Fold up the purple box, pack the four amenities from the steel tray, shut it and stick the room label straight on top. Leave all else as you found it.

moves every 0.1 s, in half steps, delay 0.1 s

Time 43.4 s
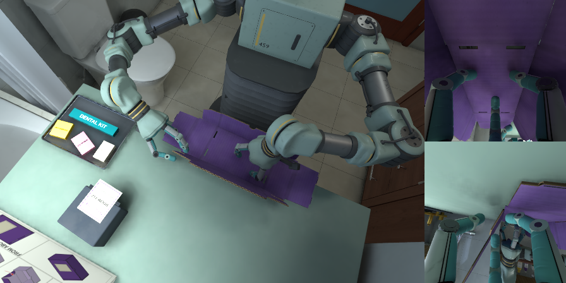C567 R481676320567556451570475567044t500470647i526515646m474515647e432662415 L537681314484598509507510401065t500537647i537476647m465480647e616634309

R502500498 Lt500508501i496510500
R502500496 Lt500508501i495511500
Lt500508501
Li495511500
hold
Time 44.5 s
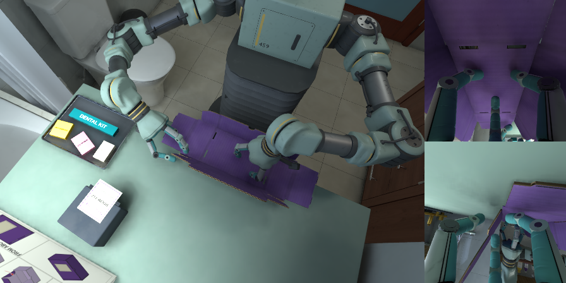C567 R481676319567556451570475567044t500470647i526515646m474515647e432662415 L537682314483598508507509401059t500539646i531486646m465480647e616634309

R560492497 Li502500501
R546490507502500500500 Li503499501
R540482527512514504500 Lt500509502i504498501
R547474545522528506500 Li505497502
R571470547530540508500 Lt500510502i505496502
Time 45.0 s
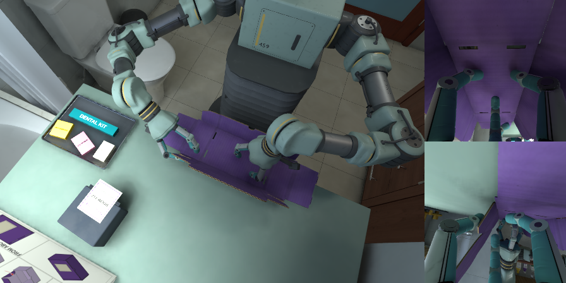C567 R491674321564559451573473563044t500469647i526515646m474515647e432661413 L537682313483598507507509401059t500539646i531485646m465480647e616634309

R591472537534546508500 Li506495502
R604478507534550506500 Li506494502
R606486474530552506500t500502499 Lt500510502i507493502
R593498443524546506500t500503499 Li507492502
R573508425518538504500 Li508492502
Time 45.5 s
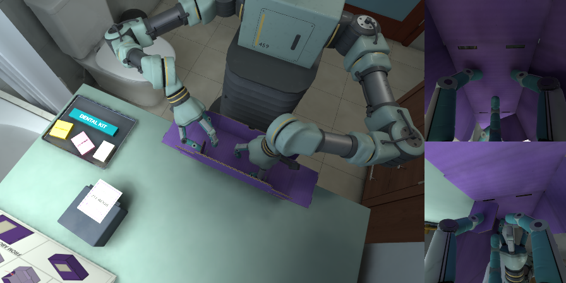C567 R508671322545572448589466530044t500469647i526515646m474515647e436654399 L536682313483598507506508401060t500539646i532484646m465480647e616634309

R547510435510524502500t500503500 Li509491502
Li509490502
R510502484 Lt500511501i510490502
Li510490502
Rt500499500 Li511490502
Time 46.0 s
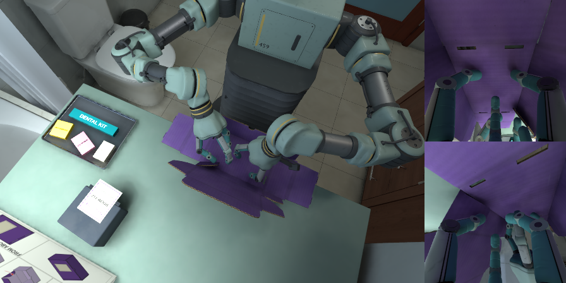C567 R514673314539575447592466519042t500472646i526515646m474515647e442653389 L536682313483598507506508401063t500541646i532482646m465480647e616634309

Li511489503
Lt500508502
Rt500498500 Lt500507502
Lt500506501i512489502
Lt500505501
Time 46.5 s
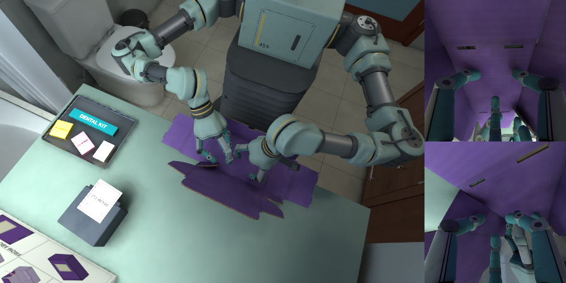C567 R514673314539575447592466519043t500471646i526515646m474515647e442653389 L536681313483598507506508401064t500542647i533481646m465480647e616634309

Li512490502
R500498504 Lt500504501
R494492520500498500500t500499501 Li513490502
R483486542498494500500 Lt500504501
R457486563490480498500t500499501 Lt500503501
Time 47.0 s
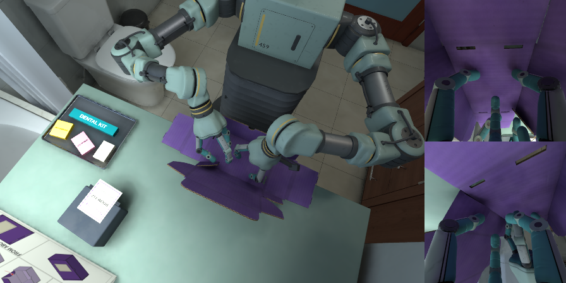C567 R513672316539575447592466520044t500470647i526515646m474515647e441653391 L536681313483598507506508401064t500541647i533480646m465480647e616634309

R433488573484464496500
R425490569480460494500 Li514491502
R431490563482466492500 Lt500503500
R439494565500494478500t500501499
R443498575519520464500 Lt500502500i514491502
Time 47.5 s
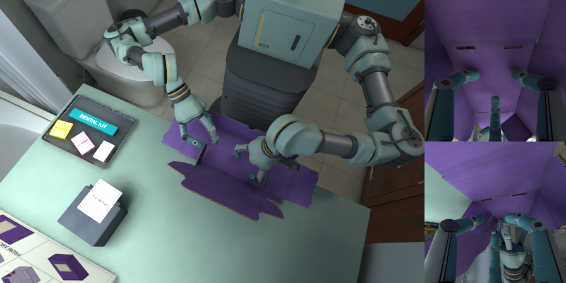C567 R500670331554567449584463540044t500470647i526515646m474515647e431656412 L536681313483598507506509401065t500541647i534479646m465480647e616634309

R443500587537540449500 Li515491503
R449502595545548443500 Lt500501501
R465502601549552439500
R487504604549552439500
R515504602549552439500
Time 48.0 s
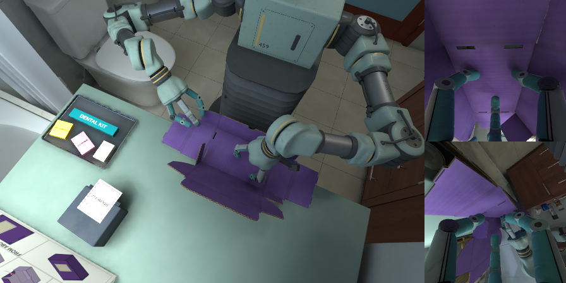C567 R492671349562560449568427497043t500470646i526515646m474515647e427658436 L536681313483598508506509401064t500541647i534480647m465480647e616634309

R543502589547550441500 Lt500501500i516492502
R577500543535536457500 Lt500500499
R596496493 Lt500499500
R580494465e509536406 Lt500499500
R545492457
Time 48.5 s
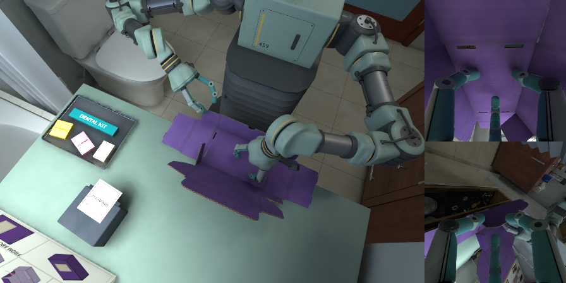C567 R504671355565555447548417472043t500470646i526515646m474515647e427660439 L536681313483598508506509401064t500541647i534480646m465480647e616634309

R507488448504498498500 Lt500499500i516491502
R489484432508494498500
R495484412518488498500
R517486402528482498500 Li516492502
R549490409534476498500 Li516492502
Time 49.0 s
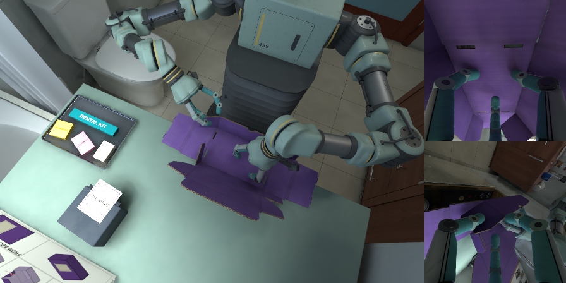C567 R505669341568558455548418467044t500469646i526515646m474515647e430661422 L536681313483598508506509401064t500540646i535480646m465480647e616634309

R575494429538474495500t500501500
R591502461534476496500
R596508489530480496500
R574508505520486498500
Rt500501500 Lt500501501
